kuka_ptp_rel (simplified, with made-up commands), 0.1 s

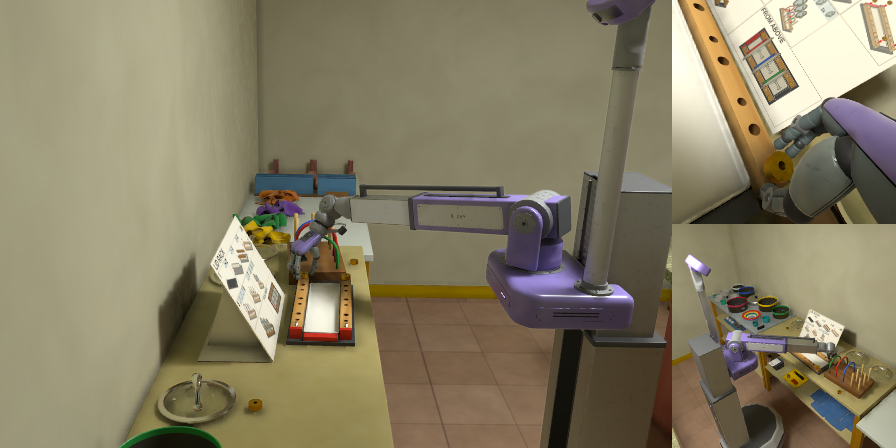R joints 38 81 198 37 -72 -80, 663 -340 903, 0 0 -100, 84 55 0, 38, tips 15 21 122, 24 75 123, 6 74 123, -8 31 78, -18 32 70. Torso joints 707. Base. Camera 596 1578 1659, -2 -96 -29, -100 1 2

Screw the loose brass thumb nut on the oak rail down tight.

GRIP(27.9)
SET_thumb({thumb_x 0.0, thumb_y 4.0, thumb_z 0.0})
SET_index({index_x 0.0, index_y -4.0, index_z 0.0})
SET_middle({middle_x 0.0, middle_y -1.0, middle_z 0.0})
